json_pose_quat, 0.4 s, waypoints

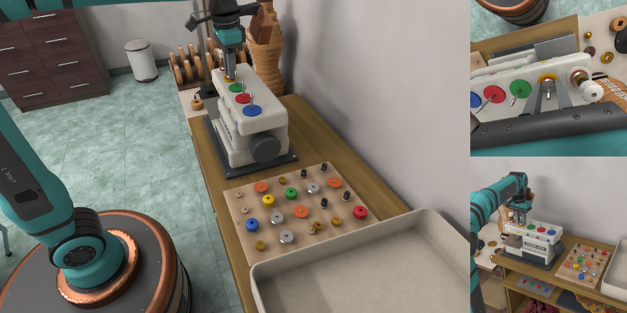R 620 12 190, 0 0 -100, 22 98 0, 26. Camera 300 -634 530, 32 67 -67, 87 -49 -8
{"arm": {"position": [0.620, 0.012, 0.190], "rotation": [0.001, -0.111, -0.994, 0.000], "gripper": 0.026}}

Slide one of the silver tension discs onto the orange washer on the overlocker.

{"arm": {"position": [0.620, 0.012, 0.192], "rotation": [-0.001, -0.116, -0.993, -0.001], "gripper": 0.041}}
